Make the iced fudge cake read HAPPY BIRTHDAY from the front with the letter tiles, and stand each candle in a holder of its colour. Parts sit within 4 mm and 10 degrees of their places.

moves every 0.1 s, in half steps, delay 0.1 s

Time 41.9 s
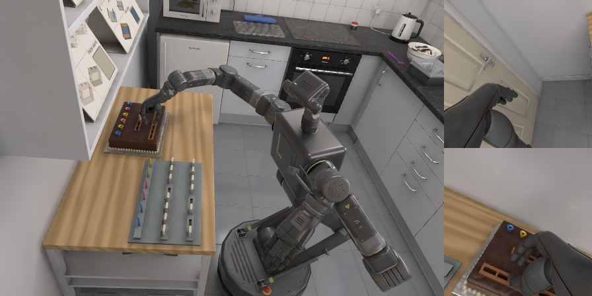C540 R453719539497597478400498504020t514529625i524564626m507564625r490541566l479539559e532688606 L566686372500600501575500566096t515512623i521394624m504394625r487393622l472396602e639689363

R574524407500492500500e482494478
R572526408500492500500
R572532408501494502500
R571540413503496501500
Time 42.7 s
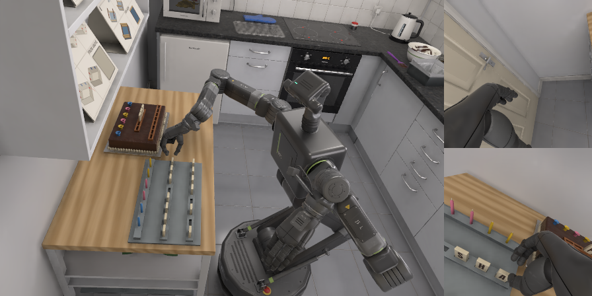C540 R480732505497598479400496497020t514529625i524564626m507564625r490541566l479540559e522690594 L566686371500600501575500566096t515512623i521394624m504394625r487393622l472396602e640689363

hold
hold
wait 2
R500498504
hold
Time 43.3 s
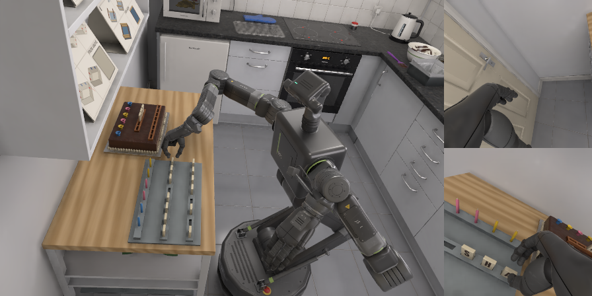C540 R480732505497598479400497497020t514529625i524564626m507564625r490541566l479540559e522690594 L566686371500600501575500566096t515512623i521394624m504394625r487393622l472396602e640689363

hold
hold
R500514500
R500530500503498501500t501504500i500496500m500497500
R498540501t501506500i500494500m500495500
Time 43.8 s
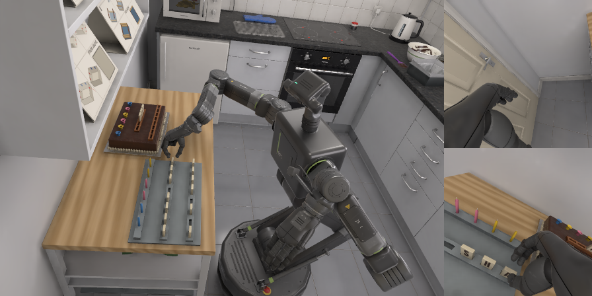C540 R480734505497598479400497497020t515529625i524564626m507564625r490541566l479540559e522691594 L567686371500600501575500566096t515512623i521394624m504394625r487393622l472396602e640689363

R499534503500500500500t500506500i500494500m500495500e498508501
R501522502t500506500i500493500m500494500
Rt500506500i500493500m500494500
Rt500506500i500493500m500494500
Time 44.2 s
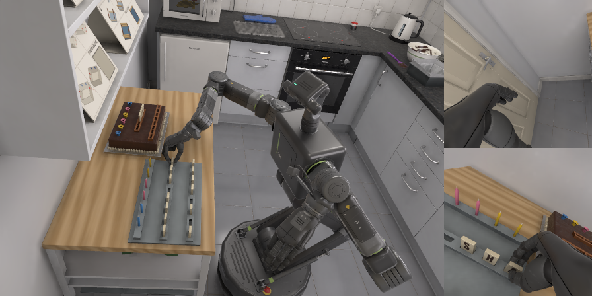C540 R480740505497598479400497497007t515535625i524557626m507558626r490541566l479540559e522692594 L567687371500600501575499566096t515512623i521394624m504394625r487393622l472396602e639689363

Rt500505499i499497499m499498499
Rt501511496i498495497m499497497r500500498l500500499
R501496502t502516493i498494496m499494496r500500497l500500497
R499476503t502516493i498493496
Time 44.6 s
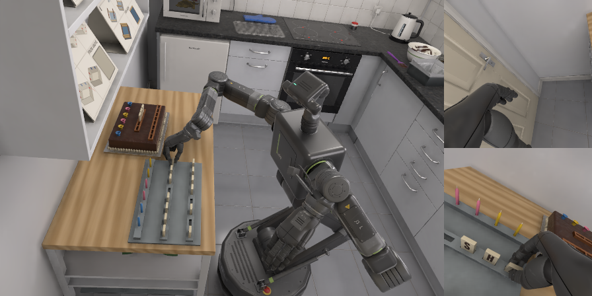C540 R480740505497598479400497497004t515537625i524555626m506556625r490541565l479540559e522692594 L567686371500600501575500566096t515512623i521394624m504394625r487393622l472396602e639689363

R496454505t502515494i498492497r500500497l501501497
R486438516t502514495r500500497
R476436529l501501498
R456444554r500500497l500500498
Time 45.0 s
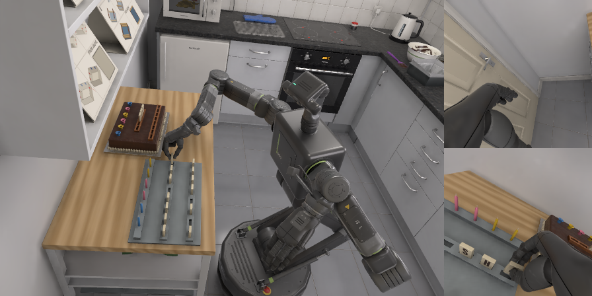C540 R478731506497598479400496497003t515538624i524555626m506556625r490541562l479540555e523688596 L567686371500600501575500566096t515512623i521394624m504394625r487393622l472396602e639689363

R438456571
R425468584500502500500r500501497l500500498
R424470583
R424472583
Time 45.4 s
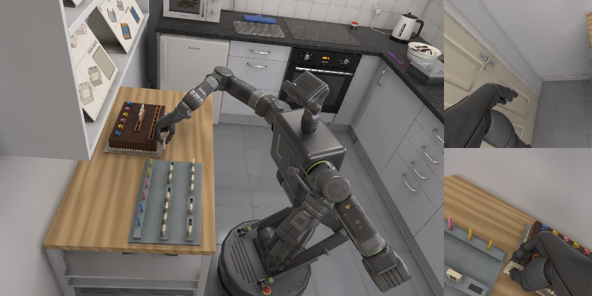C540 R467724518498598479400497497003t515538624i524555626m506556625r490541559l478541553e527688601 L567686372500600501575500566096t515512623i521394624m504394625r487393622l472396602e639689363

R425472584r500501498l500501499e514494515
R424474585500502500500e511490510
R427474583e505496504
R427476583501502502500e494498494
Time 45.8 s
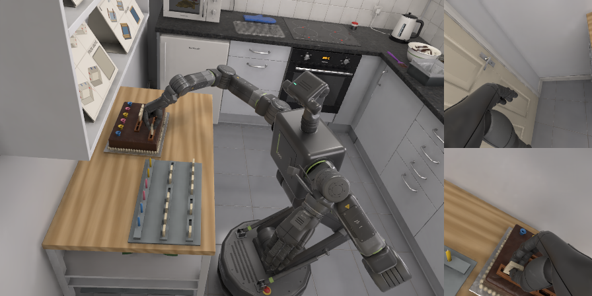C540 R450718537498598479400497498003t515538624i524555626m506556625r490542557l478542551e530687604 L566686372500600501575500566096t515512623i521394624m504394625r487393622l472396602e639689363

R430476577501502502500e491496489
R440476563
R460482546
R480490524
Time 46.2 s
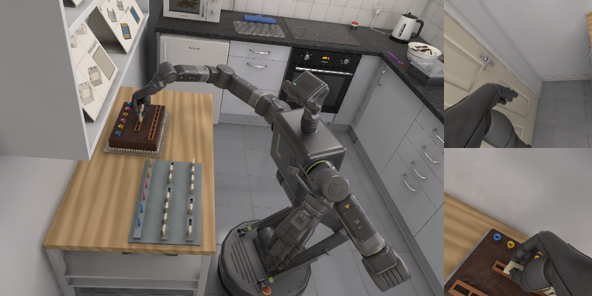C540 R437713551497598479400497499003t515538624i524555626m506556625r490542556l478542551e528686601 L566686372500600501575500566096t515512623i521394624m504394625r487393622l472396602e639689363

hold
R501498502
hold
hold
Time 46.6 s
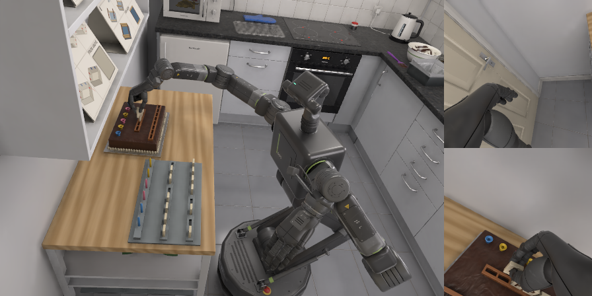C540 R435713553497598480400497499003t515538624i524555626m506556625r490542556l478542551e528686601 L566686372500600501575500566096t515512623i521394624m504394625r487393622l472396602e639689363

hold
hold
R502498499
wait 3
R503506501499506503500
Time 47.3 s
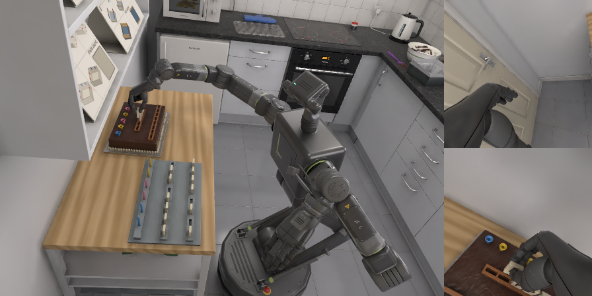C540 R435713553497598480400497499003t515538624i524555626m506556625r490542556l478542551e528686601 L566686372500600501575500566096t515512623i521394624m504394625r487393622l472396602e639689363

R506514501498510504500m500493496r500501499l500500499
R506528501499508503500
R504536502499506503500
R503538501
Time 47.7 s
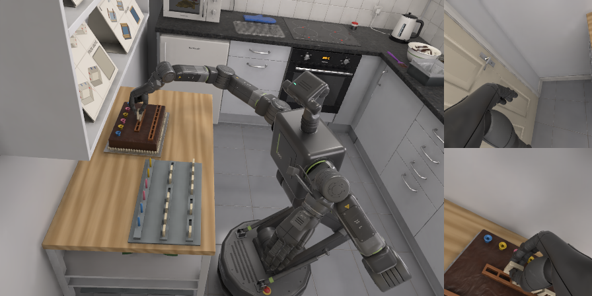C540 R435716553494598479400495503003t515538624i524555626m507556625r490543556l478542551e529687602 L566686372500600501575500566096t515512623i521394624m504394625r487393622l472396602e639689363

R501532502
R502524499
R502518499
R503508501
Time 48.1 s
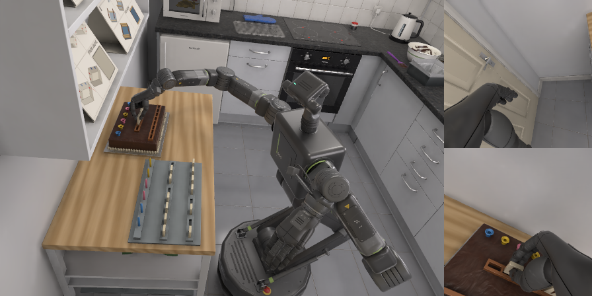C540 R435723553493598479400494505003t515538624i524555626m507556625r490543556l478542550e529690604 L566686372500600501575500566096t515512623i521394624m504394625r487393622l472396602e639689363

R501504502
hold
hold
hold
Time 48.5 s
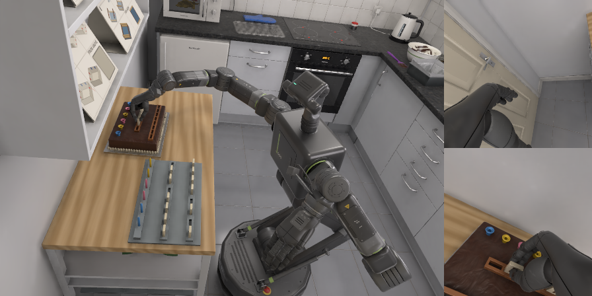C540 R435725553493598479400494505003t515538624i524555626m507556625r490543556l478542550e529690604 L566686372500600501575500566096t515512623i521394624m504394625r487393622l472396602e639689363

R502500499t501507498i499496499m499496499
R502502499t500499500i500499500m500499500
Ri500501500m500501500
R501500502t500499500i500502500m500502500
Rt500499500i500503500m500503500
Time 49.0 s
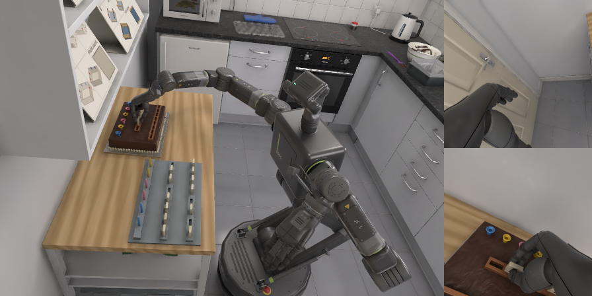C540 R435725553493598479400494505006t515535624i524556626m507557625r490543556l478542550e529690604 L566686372500600501575500566096t515512623i521394624m504394625r487393622l472396602e639689363

Rt500498500i500503500m500503500
Rt500494500i500507500m500506500r500499504l500499503
R503494501r500499503
R503476498r500498507l501498506
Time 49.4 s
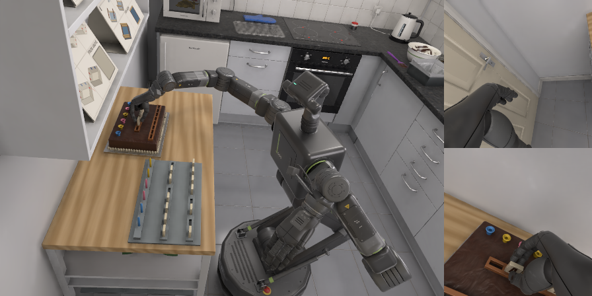C540 R435725553493598479400494505015t514532624i524562626m507562625r490542558l478541552e529690604 L566686372500600501575500566096t515512623i521394624m504394625r487393622l472396602e639689363

R506458494r500499504l501499503
R517450478i500500499
R531458459r500500502l500500502
R548478437501498497500
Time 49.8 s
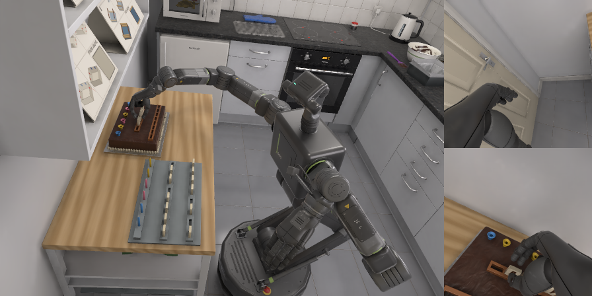C540 R437718550493598479400494505020t514529624i524564625m507564625r490541562l478540556e529688603 L566686372500600501575500566096t515512623i521394624m504394625r487393622l472396602e639689363

R561500420501496497500r500500502
R565512415r500500502l500500502
R565516412500496500500e491496489
R565516412499496498500l501500501e488492484
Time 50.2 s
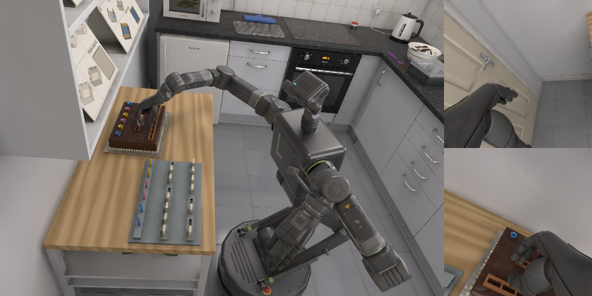C540 R449718534494598479400495503020t514529624i524564625m507564625r490541565l478539559e529687602 L566686372500600501575500566096t515512623i521394624m504394625r487393622l472396602e639689363

R564516413499496498500e485490479
R566518414499496498500e479492471
R565524415501496497500e475500468
R565528415501496497500e471506461
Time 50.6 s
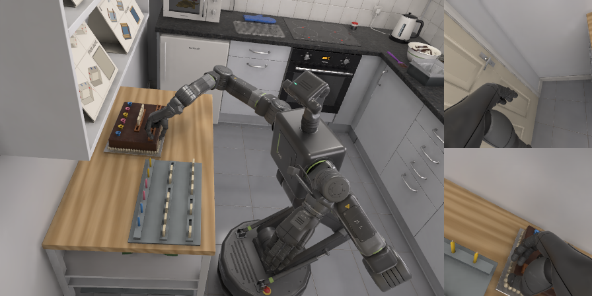C540 R462722517495598479400495501020t514529624i524564625m507564625r490541565l479539559e526686598 L566686372500600501575500566096t515512623i521394624m504394625r487393622l472396602e639689363

R561530417499496498500e471504457
R561530420500496500500
R558534424
R549528439499498498500
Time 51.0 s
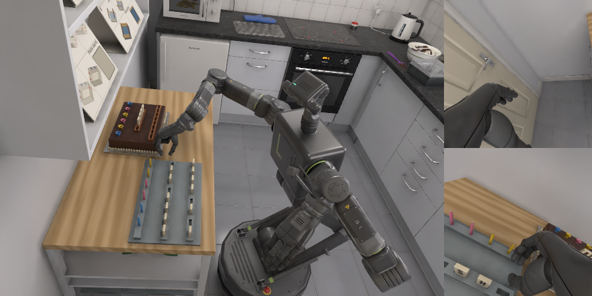C540 R475728500497598480400496498020t514529624i524564625m507564625r490541565l479539559e520686590 L566686371500600501575500566096t515512623i521394624m504394625r487393622l472396602e639689363

R533520458499498498500
R516510481
hold
hold
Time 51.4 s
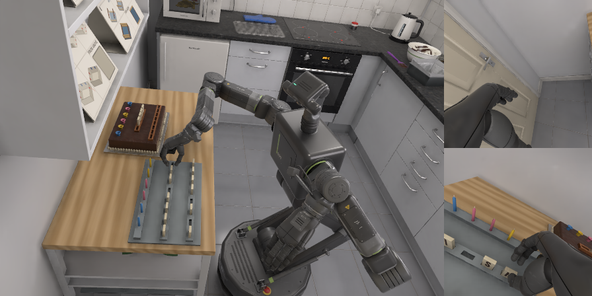C540 R481732492497598479400497497020t514529624i524564625m507564625r490541565l479539559e516688582 L566686371500600501575500566096t515512623i521394624m504394625r487393622l472396602e639689363

R502498503
hold
R501506502
R499522503
R499534503t501505500i500496500m500495500
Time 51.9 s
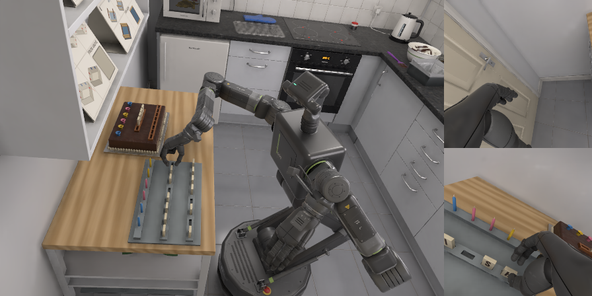C540 R481732492498598479400497497020t514529624i524564625m507564625r490541565l479539559e516688583 L566686371500600501575500566096t515512623i521394624m504394625r487393622l472396602e639689363

R501536502
R501528502t500505500i500496500m500495500
Rt500505500i500496500m500494500
Rt500504500i500496500m500495500
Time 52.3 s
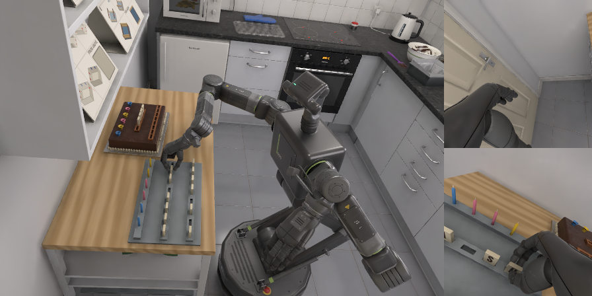C540 R481740492498598479400497497010t515534624i524560625m507559625r490541565l479539559e516692582 L566686371500600501575500566096t515512623i521394624m504394625r487393622l472396602e639689363

Rt500505500i500496500m500494500
R502498503t500500499i500495500m500500499
Rt500503499i499500500m500498499
R501486502t501509497i499498499m499495498
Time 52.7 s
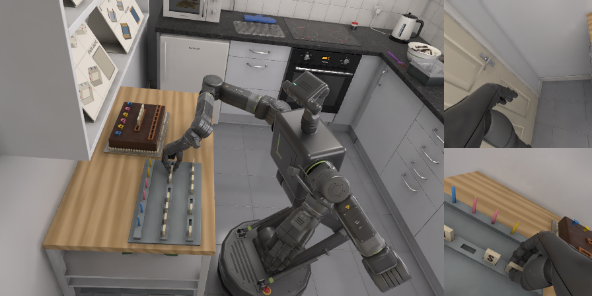C540 R481740492498598479400497497005t515536625i524556626m507556626r490541565l479539559e516692582 L566686371500600501575500566096t515512623i521394624m504394625r487393622l472396602e639689363

R499466503t501515496i499497498m499493497r500500497l500500497
R490446514t502516495i499494498m499491496
R473440536
R454444559t501514495i498493497r500500497l501501498
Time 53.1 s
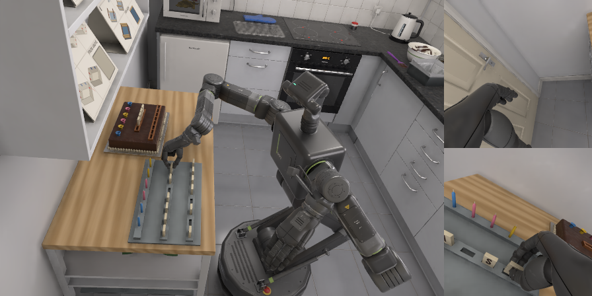C540 R480735493498598479400497497003t515538624i524557625m506556626r490541563l479539557e516689583 L566686371500600501575500566096t515512623i521394624m504394625r487393622l472396602e639689363

R439456576l501501498
R429464587500502500500r499500497l500501498e530488548
R429470587
R429470587i499493498r500501497l500500498
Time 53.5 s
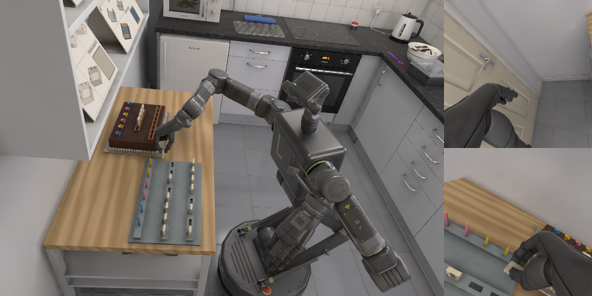C540 R468725506498598479400497497003t515538624i523557625m506555626r490541560l479540555e521687592 L566686372500600501575500566096t515512623i521394624m504394625r487393622l472396602e639689363

R427472588
R426470586498502501500r500501498l500501498
R427468588
R429470587r499501498l500501499
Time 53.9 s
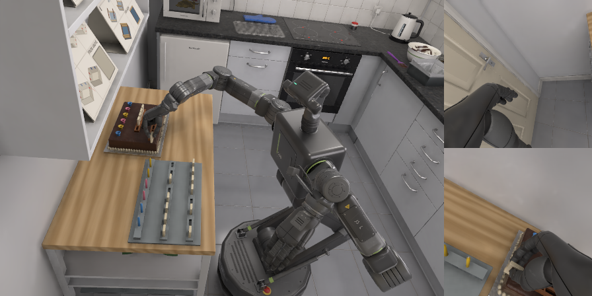C540 R454720523498598479400497498003t515538624i523557625m506555626r490542557l479541552e525686598 L566686372500600501575500566096t515512623i521394624m504394625r487393622l472396602e639689363

R429470587501502502500
R438474574
R450478560
R471486537
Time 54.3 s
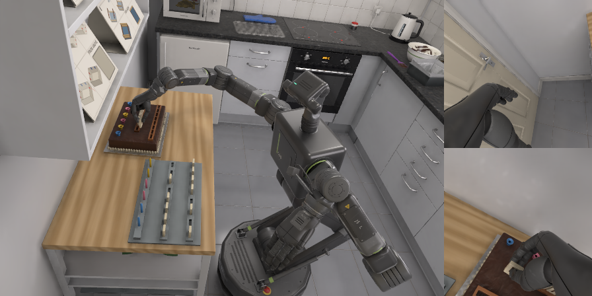C540 R439714540497598479400497499003t515538624i523557625m506555626r490542556l478542551e526686599 L566686372500600501575500566096t515512623i521394624m504394625r487393622l472396602e639689363

R489492516
hold
hold
hold
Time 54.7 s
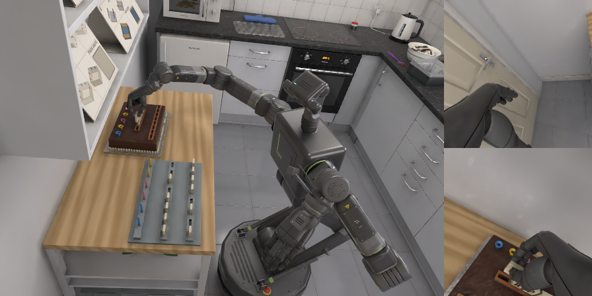C540 R435713544497598479400497499003t515538624i523557625m506555626r490542556l478542551e525686598 L566686372500600501575500566096t515512623i521394624m504394625r487393622l472396602e639689363

R500516500500496500500
R502532499499492503500
R503546501t500514495r500501500
R503544501
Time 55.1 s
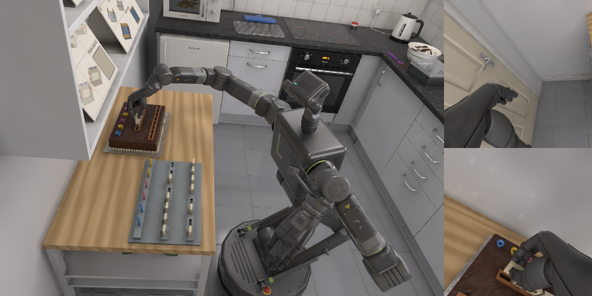C540 R435717544497598479400496496003t515538624i523557625m506555626r490542556l478542551e526688599 L566686372500600501575500566096t515512623i521394624m504394625r487393622l472396602e639689363

R501538502
R501526502
R501512502
hold
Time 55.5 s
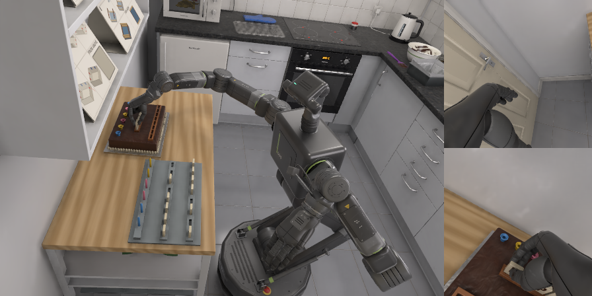C540 R435724544497598479400495496003t515538624i523556625m506555626r490543556l478542551e526690600 L566686372500600501575500566096t515512623i521394624m504394625r487393622l472396602e639689363

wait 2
R502500499t500507498i500497499m500496498
R502502499t500501500i500499500m500499500
R503504501t500499500i500501500m500501500
Rt500499500i500502500m500502500
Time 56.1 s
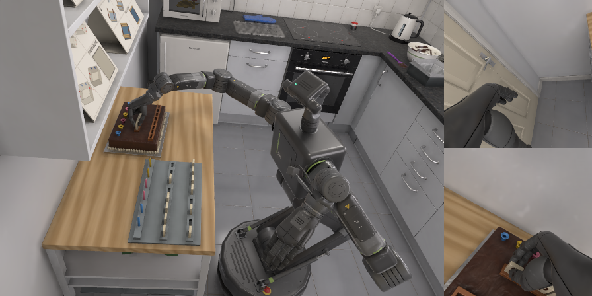C540 R435725544496598479400495496005t515536625i524557626m507556626r490543556l478542551e526691600 L566686372500600501575500566096t515512623i521394624m504394625r487393622l472396602e639689363

Rt500498500i500503500m500502500
Rt500498500i500503500m500503500
Rt500494500i500506500m500507500r500498503l500498502
R500494500m500506499r500497504l500499503
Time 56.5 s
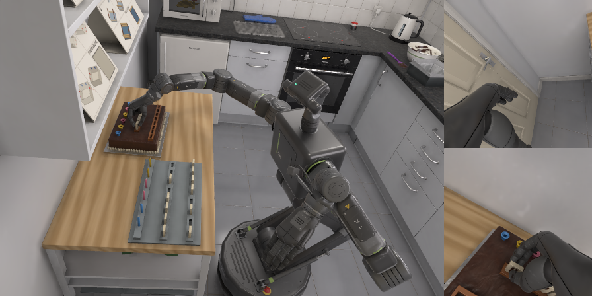C540 R435725544496598479400495496011t515534625i524560625m507559626r490543556l478542551e526691600 L566686372500600501575500566096t515512623i521394624m504394625r487393622l472396602e639689363

R504474495i500503500r500498506l501498506
R508454486e496478493
R520454460l500500503e493474488
R533470432r500500502l500500502
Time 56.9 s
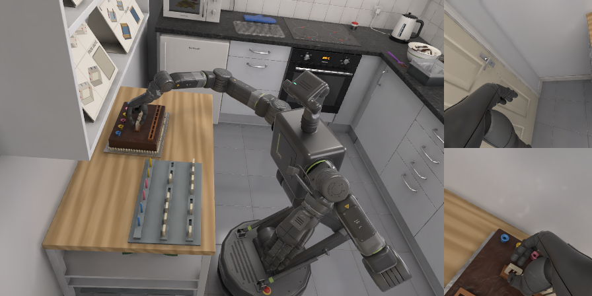C540 R436721543496598478400495496020t515530625i524564625m507564625r490540562l479539557e526689599 L566686372500600501575500566096t515512623i521394624m504394625r487393622l472396602e639689363

R544488409r500500502
R548502399501500497500r500500502
R550508391r500500502l501500501
R550510391
